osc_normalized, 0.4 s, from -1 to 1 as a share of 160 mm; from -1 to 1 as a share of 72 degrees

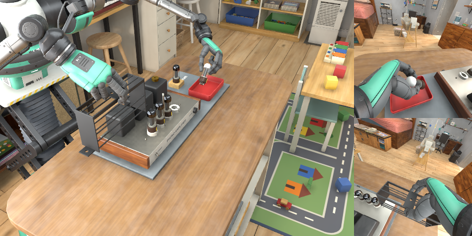R 545 -76 312, -4 37 -93, 99 13 0, 50, tips 16 14 124, 24 79 126, 6 79 125, -10 43 56, -22 42 51. L 478 486 107, 9 -70 -71, -99 -13 -1, 22, tips 15 -27 124, 23 -63 125, 6 -65 125, -10 -43 56, -22 -42 51. Base. Camera 1071 -517 738, -47 64 -60, 81 59 0

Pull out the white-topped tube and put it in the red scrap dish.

[0.000, 0.000, 0.000, 0.000, 0.000, 0.000, 0.26, 0.000, 0.000, 0.000, 0.000, 0.000, 0.000, 0.000, 0.000, 0.000, 0.000, 0.000, 0.000, 0.000, 0.000, 0.000, -0.004, -0.004, -0.202, 0.020, 0.007, -0.001, 0.85, 0.000, 0.019, 0.006, 0.004, -0.009, 0.006, 0.002, -0.014, 0.007, 0.001, 0.008, 0.015, 0.004, 0.006, 0.006, 0.000, 0.000, 0.000]
